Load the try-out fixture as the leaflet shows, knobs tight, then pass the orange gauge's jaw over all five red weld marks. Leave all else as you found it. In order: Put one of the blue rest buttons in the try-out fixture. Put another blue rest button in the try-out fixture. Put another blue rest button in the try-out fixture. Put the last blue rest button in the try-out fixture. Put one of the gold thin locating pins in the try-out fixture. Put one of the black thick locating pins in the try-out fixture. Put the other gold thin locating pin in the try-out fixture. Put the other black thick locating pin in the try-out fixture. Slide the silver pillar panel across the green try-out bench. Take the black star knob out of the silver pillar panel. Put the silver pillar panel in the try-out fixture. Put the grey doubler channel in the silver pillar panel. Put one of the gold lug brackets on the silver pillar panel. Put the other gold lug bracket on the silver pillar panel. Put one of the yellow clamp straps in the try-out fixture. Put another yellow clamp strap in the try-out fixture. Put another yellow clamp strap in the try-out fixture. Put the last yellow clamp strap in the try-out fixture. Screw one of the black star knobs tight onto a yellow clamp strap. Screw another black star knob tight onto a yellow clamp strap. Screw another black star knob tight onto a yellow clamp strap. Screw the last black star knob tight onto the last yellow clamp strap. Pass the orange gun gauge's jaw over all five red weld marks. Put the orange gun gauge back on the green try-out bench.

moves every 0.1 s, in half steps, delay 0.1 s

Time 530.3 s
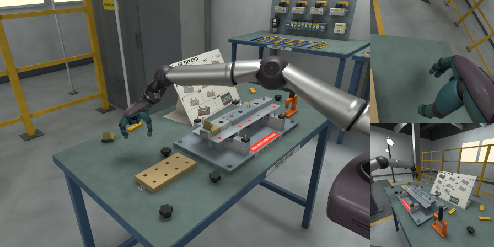C527 R448625484500600500400500497068t515505625i524588625m506589626r490540566l479539560e556564460

B562500500
B563500500
B562500501
B558500501
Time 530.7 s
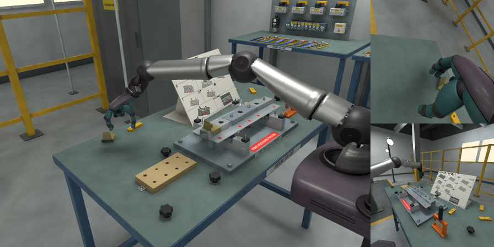C527 R430625503500600500400500497068t515505625i524588625m506589626r490540566l479539560e538564478

B553500501
B546500500
B536500500
B525500500
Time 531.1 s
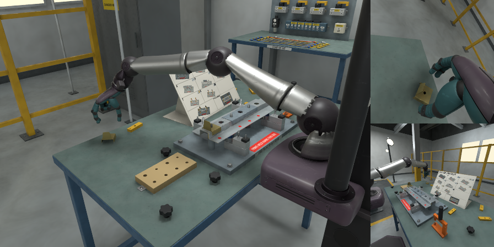C527 R415625517500600500400500497068t515505625i524588625m506589626r490540566l479539560e524563492

B514500500
hold
hold
hold
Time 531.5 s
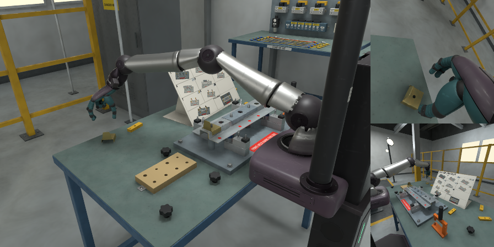C527 R411625521500600500400500497068t515505625i524588625m506589626r490540566l479539560e522563494

hold
hold
R503526504
R504554505
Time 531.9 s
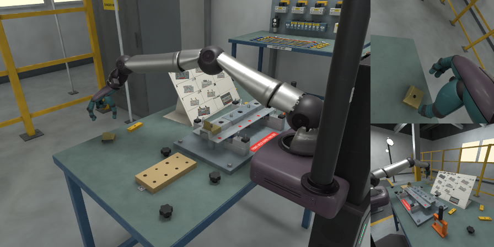C527 R411625521500600500400500497068t515505625i524588625m506589626r490540566l479539560e522564494

R504592509
R503614511
R503614506
R504596505t500504500i500495500m500495500
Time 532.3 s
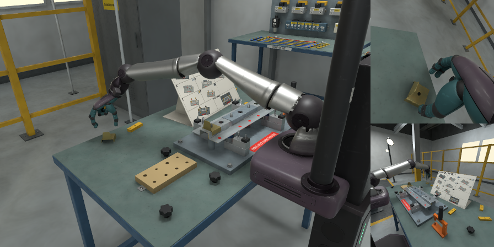C527 R411642522500600499400500497068t515505625i524588625m506589626r490540566l479539560e520572496

R504564500
R504536500502500501500t500504500i500495500m500495500
Rt500504500i500495500m500495500
Rt500504500i500495500m500495500
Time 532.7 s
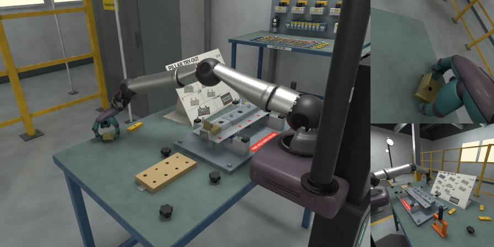C527 R412650523500600500400500497059t515509625i524583625m506583626r490540566l479539560e520575497

Rt500504500i500495500m500494500
Rt500504500i500495500m500494500
R503498499t500504500i500495500m500494500
Rt500501500i500499500m500499500
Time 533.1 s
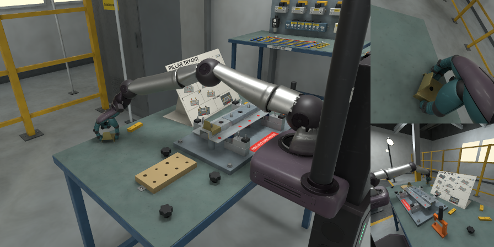C527 R412650523500600500400500497048t515513624i524576625m506576625r490540566l479539559e520576497

Rt500510499i500497499m500496498r500500499l500500499
Rt501518497i499493498m500493497r500500497l500500497
Rt501523496i499490498m500490497
Rr500500497l501500497
Rt502522496i499488499m499488497r500500497l501501497
hold
Rr500500497l500500498
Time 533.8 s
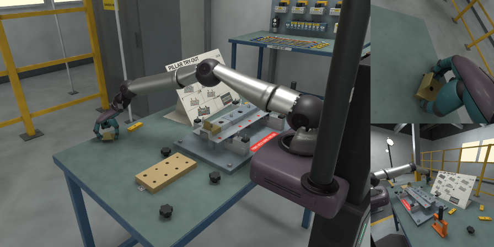C527 R412650523500600500400500497046t515515624i524576625m506576625r490540561l479540555e520576497

Ri499489498l500500498
Rt501523496r500501497l500500498
R504498500
hold
Rr500501498l500501499
hold
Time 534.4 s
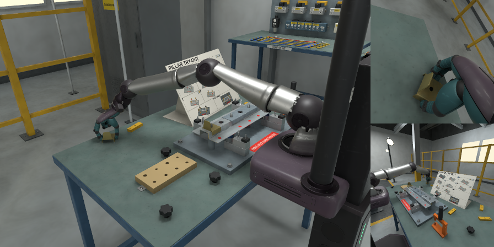C527 R412650523500600500400500497046t515514624i523576625m506576625r490542557l478541552e520575497

hold
R511478501500504500500r499501499l500501499
R520458502500510500500
R543442505500526500500
R569438511500544500500
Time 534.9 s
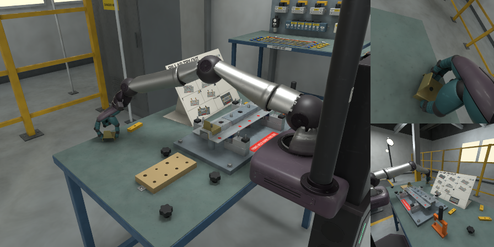C527 R414646523500600500400500501046t515514624i523576625m506576625r490542556l478542551e522569497

R603442516500564500500
R632446522500582500500
R654452528499596497500
R668454531499606497500
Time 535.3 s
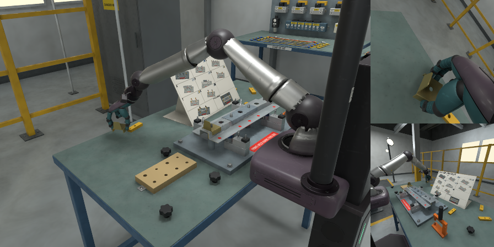C527 R431638525500600500408500539046t515514624i523576625m506576625r490543556l478542551e530544488

R673456534500612500500
R675454535500614500500
R674452536500614500500
R672452535501614498500
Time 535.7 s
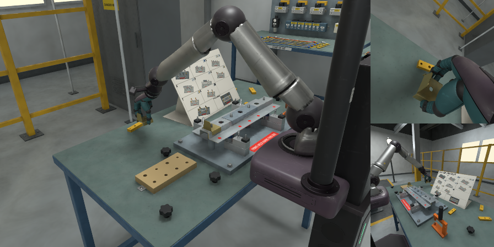C527 R458632531500600499447501585046t515514624i523576625m506576625r490543556l478542551e531529463

R671454533501614498500
R671456530501614498500
R672458528501614498500
R672458528499614497500
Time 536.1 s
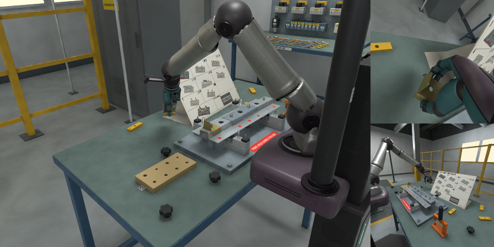C527 R485625536499600499505502600046t515514624i523576625m506576625r490543556l478542551e532526449

R672458528499614497500
R672458528499612497500
R672460528499612497500
R670460527497612496500
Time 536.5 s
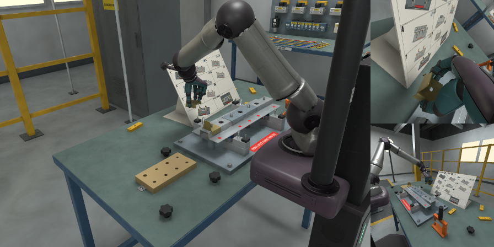C527 R511619541498600499562502578046t515514624i523576625m506576625r490543556l478542551e532526447

R670460527497612496500
R670460527496612498500m500490498r500501500
R672460528498612499500
R672460528498612499500
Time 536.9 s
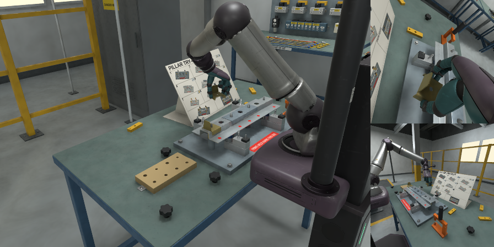C527 R538613546498600500596502528046t515514624i523576625m506576625r490543556l478542551e530528455

R667462528498610499500
R661466527498606499500
R645474523498594499500
R628486520498582499500
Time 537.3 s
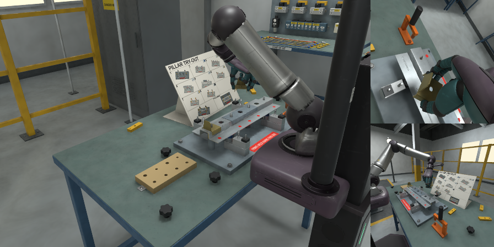C527 R563607550498600501596502471046t515514624i523576625m506576626r490543556l478542551e531532470

R608500516499570502500
R593514514500560500500
R578530511500550500500
R563546510500540500500
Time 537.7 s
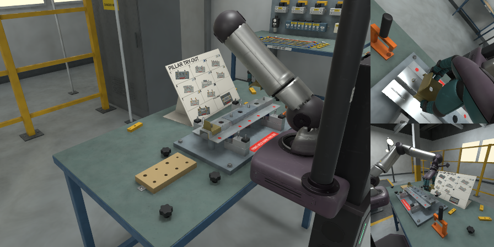C527 R579609553498600501579502439046t515514624i523576625m506576626r490543556l478542551e534537484

R545560506500528500500
R529564502500518500500
R516550500500510500500
hold
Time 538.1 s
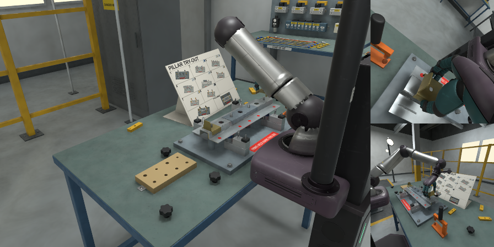C527 R585619554498600501570502429046t515514624i523576625m506576626r490543556l478542551e535542491

hold
hold
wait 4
R499500497
hold
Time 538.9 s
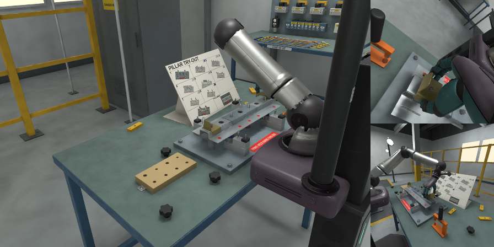C527 R585620554498600501570502429046t515514624i523576625m506576626r490543556l478542551e535543492

hold
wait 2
R502500496
R502504496499502497500
R502512496
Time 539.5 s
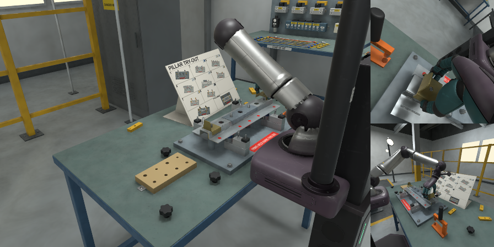C527 R585620554498600501570502429046t515514624i523576625m506576626r490543556l478542551e534543492

R502520496
R501526498
R501526498
R501524498
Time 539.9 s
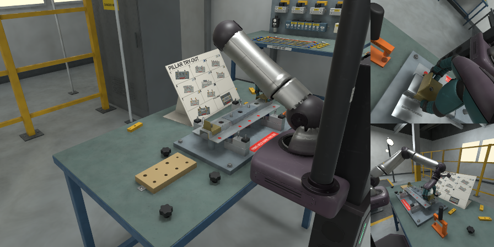C527 R585624554499600501570501428046t515514624i523576625m506576626r490543556l478542551e534545493

R501520498
hold
hold
R501502498
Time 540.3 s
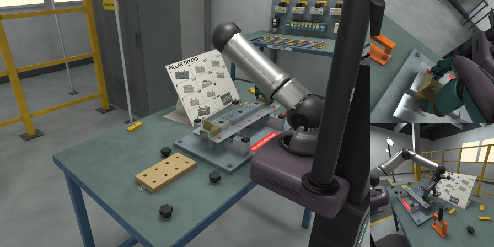C527 R585626554499600501570501428046t515514624i523576625m506576625r490543556l478542551e533546493

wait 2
R501498498t501512499i499494499m500495499
R501492498t499500500i500500501m500499500
R499474497500498500500t500498500i500502500m500502500
R493456496500494500500t500496500i500504500m500504500
R477444492500484500500t500493499i500510499m500510499r500499502l500499501
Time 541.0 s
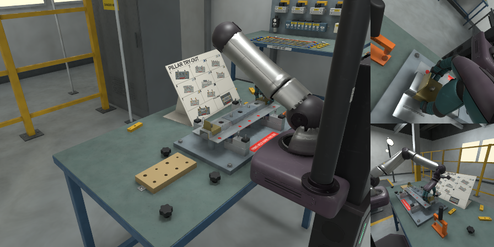C527 R584623554500600500570501429051t515512624i523578626m506578626r490543556l478542551e533544492

R456444485500470500500t500495500i500508500m500508500r500500504l501497503
R430456478500454500500r500499504l501498505
R406470471500438500500t501508500i500493500m500493500r500498508l501499508
R381488464500422500500t500513500i500489500m500488500
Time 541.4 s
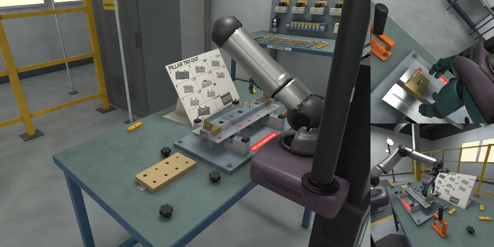C527 R575616551499600500583501445060t515509624i523584626m506584626r490542562l479539556e531538481

R361502458500408500500t500512500i500489500
R346512452500398500500t500506500i500498500m500498500l500500501
R338518450500392500500i500498500m500498500
R336520453500392500500t500503499i500496499m500496499l500500499
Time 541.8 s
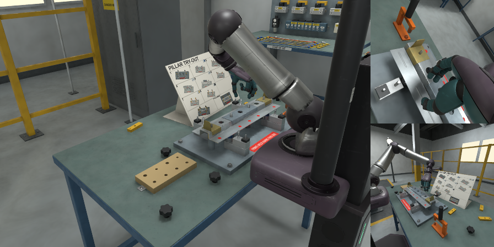C527 R552617544499600500600501494041t515520624i523575626m506575626r490541566l479539560e528532461

R336520458500392500500t501510498i500492499m500492498r500500497l501500497
R334520466502390501500t500502500i500498500m500498500r500499500l501500500
R328522472502388501500t500497501i500503501m500503501r500500501l500500501
R326522480502386501500m500504501r500500502
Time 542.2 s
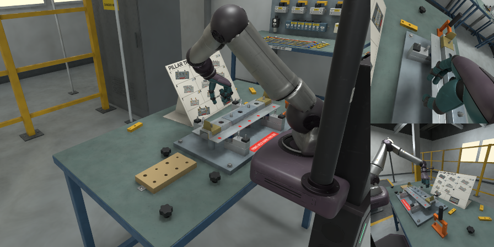C527 R526620538500600500586500552033t515523624i524571625m506571625r490540565l479539559e529529447

R325522486500384500500i500502500
R324520497500384500500
R324520504502384501500
R328520515501388503500
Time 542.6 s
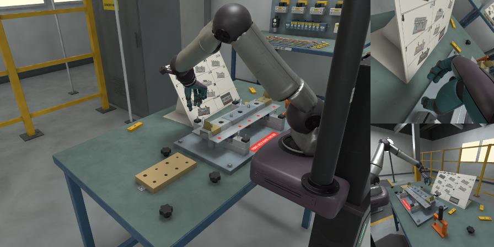C527 R498624537501600499539500592038t515521624i523573625m506573625r490540566l478539560e529528444

R331520521501390503500
R333520529501390503500
R333520534501390503500
R331522537501388503500
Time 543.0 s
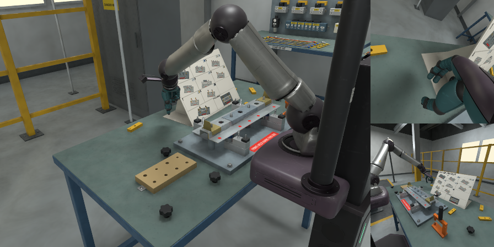C527 R471628539501600499479501598038t515521624i523573625m506573625r490540566l478539560e529530456

R335522539501390503500
R350526541500400504500
R372530537502414505500
R405538532501436507500
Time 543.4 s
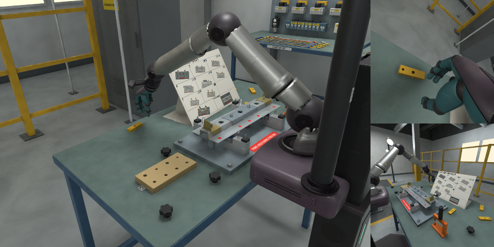C527 R445633544502600500430501571038t515521624i524573625m506573625r490540566l478539560e529539480

R436542524500456504500
R467534518500476504500
hold
R499508506
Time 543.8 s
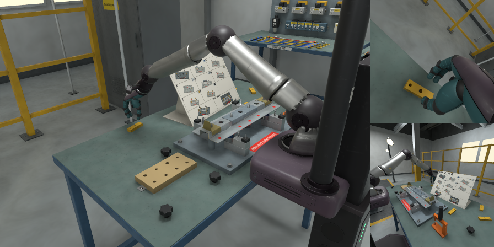C527 R436638547500600501417500556038t515521624i524573625m506573625r490540566l478539560e529548491

hold
hold
hold
hold
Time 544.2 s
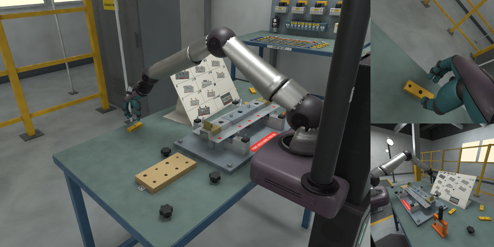C527 R436639547500600501417499556038t515521624i524573625m506573625r490540566l478539560e529549492

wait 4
R504520500498498499500
R504542500
R504560500
R503560499t500506500i500495500m500495500
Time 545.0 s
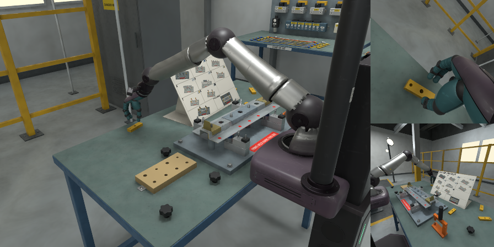C527 R437643547500600500417500555038t515521624i524573625m506573625r490540566l478539560e528551493

R501546498
R501528498t500506500i500495500m500495500
Rt500505500i500495500m500495500
Rt500504500i500495500m500495500
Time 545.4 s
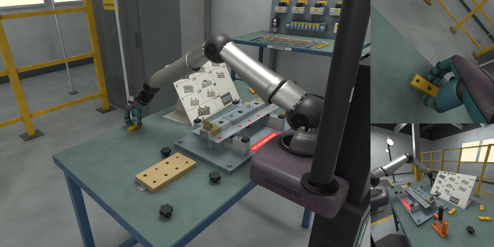C527 R436650547500600500417500555026t515527625i524568625m506568625r490540566l478539560e527555494

Rt500504500i500495500m500495500
Rt500501500i500499500m500499500
Rt500508497i499496498m500496498r500500499l501500499
Rt501517495i499492498m500493497r500500497l501500497
Rt502522493i499489497m500490496
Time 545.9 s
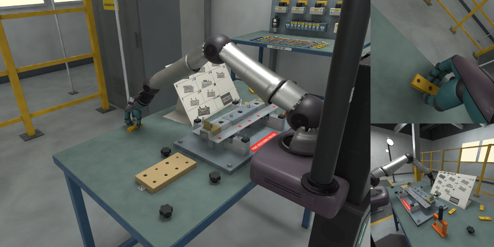C527 R436650547500600500417500555020t515530624i523564625m506564625r490540565l479539558e527555494

Rr500500497l501500497
Rt502521493i498489497m499489496r500500497l501500497
hold
R503494499r500500497l500500498
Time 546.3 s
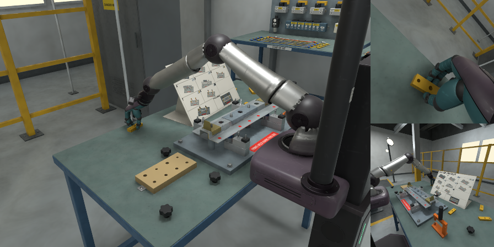C527 R436650547500600500417500555019t515530624i523564626m506564625r490540561l479539555e527555494

R506478494500498500500
R508456482500494500500r500501497l500501498
R512436454500486500500
R516426425500478500500
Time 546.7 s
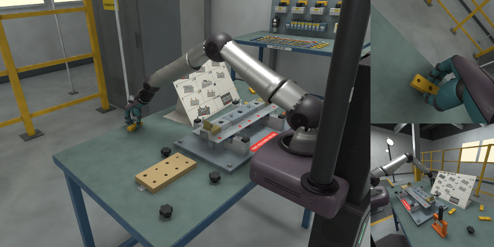C527 R437646545500600500415500553019t515530624i523564626m506564625r490541558l479540553e529551493

R520422392500468500500i499489496r500501498l500501499
R526424370500460500500
R527426355500454500500
R529430347500452500500r499502499l500501499
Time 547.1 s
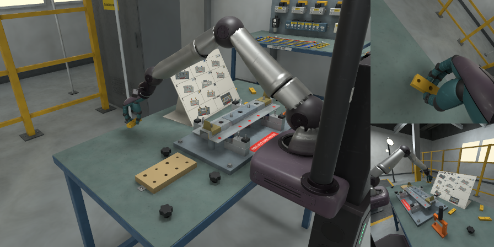C527 R440634527500600500407500536019t515530624i523564625m506564625r490541556l478541552e537538489

R529434343498452499500
R531436344498452499500
R531436344498450499500
R531436344498450499500
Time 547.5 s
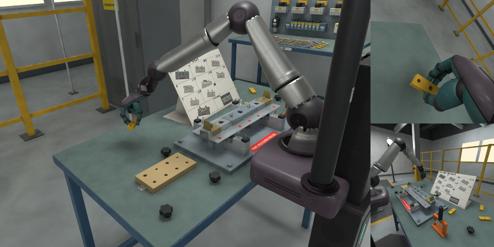C527 R445624502500600500401500511019t515530624i523564625m506564625r490543556l478542551e547528485

R531436344498450499500
R529438343498452499500e544470486
R531438344498452499500e537474486
R531440348498452499500
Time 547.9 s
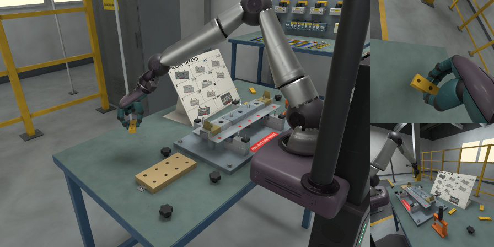C527 R449615478501600500401501484019t515530624i523564625m506564625r490543556l478542551e554522482

R528446367498458499500
R522456393500466500500
R514470433499478502500
hold
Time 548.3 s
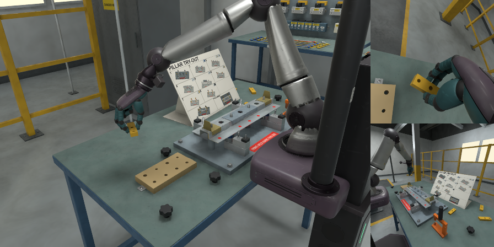C527 R453608459501600501406501465019t515530624i523564625m506564625r490543556l478542551e558519479

R505492487
hold
R504498497498500499500
hold
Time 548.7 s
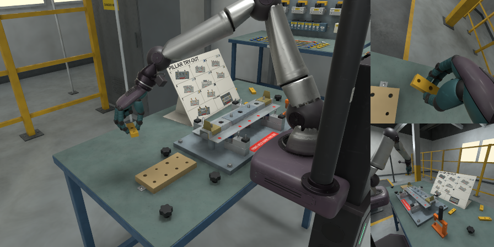C527 R453607458500600500407500463019t515530624i523564625m506564625r490543556l478542551e558519479

R503496499
hold
hold
B499495500
B498487500
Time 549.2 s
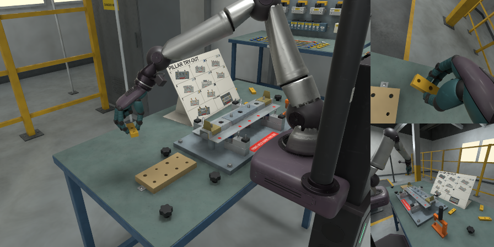C527 R453607458501600500407501463019t515530624i523564625m506564625r490543556l478542551e558519480

B497476500
B495466500
B494457500
B493450500
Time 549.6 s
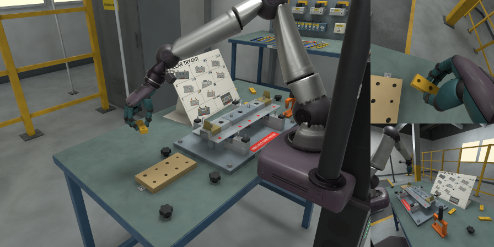C527 R464607466501600500407501463019t515530624i523564625m506564625r490543556l478542551e569519488

B492443499
B491437499
B490433500
B490430500
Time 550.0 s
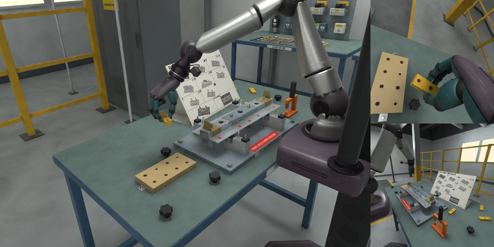C527 R484607481501600500407501463019t515530624i523564625m506564625r490543556l478542551e589519503

B490429500
B490429500
B490430500
B491433499
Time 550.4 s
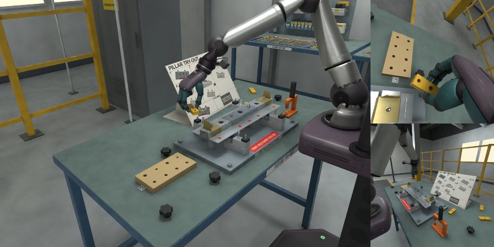C527 R508607499501600499407501463019t515530624i523564625m506564625r490543556l478542551e613519521

B491437499
B492443500
B493450500
R501498498 B494458500
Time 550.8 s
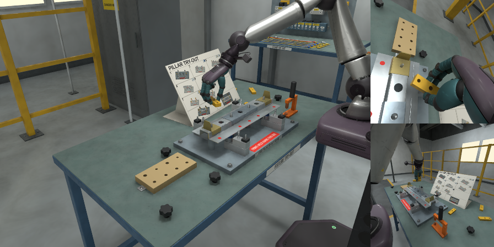C527 R528607514501600499407500463019t515530624i523564625m506564625r490543556l478542551e632519536

B495467500
B497476500
B498486500
hold
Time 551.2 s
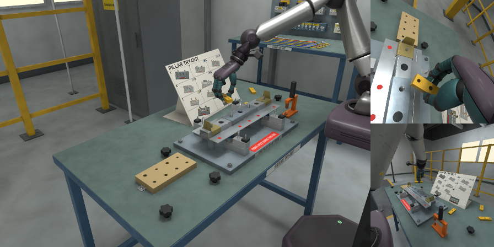C527 R537607521501600499407500463019t515530624i523564625m506564625r490543556l478542551e641520542

hold
hold
hold
hold
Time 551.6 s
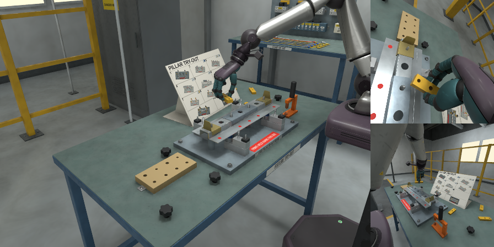C527 R536607520501600500407501463019t515530624i523564625m506564625r490543556l478542551e641519542

R509506475500492500500
R514516446500482500500
R523532405500470500500
R529542377502460501500
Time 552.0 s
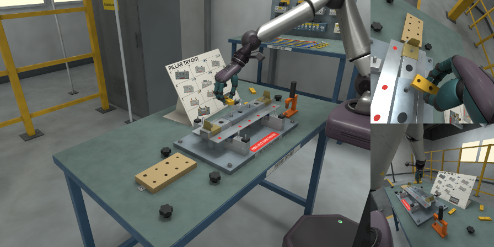C527 R538610514501600500410501457019t515530624i523564625m506564625r490543556l478542551e640520542

R535550357500454500500
R536552351500452500500
R533546370500458500500
R528536392500466500500
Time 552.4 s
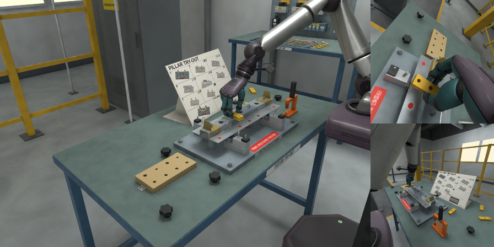C527 R543618492501600500423501436019t515530624i523564625m506564625r490543556l478542551e633523542

R519522433499478502500
hold
R507502488
hold
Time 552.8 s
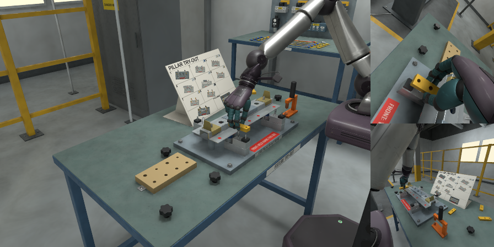C527 R545621484501600500430501429019t515530624i523564625m506564625r490543556l478542551e629525541

hold
hold
R501500498
R501504498
R501510498
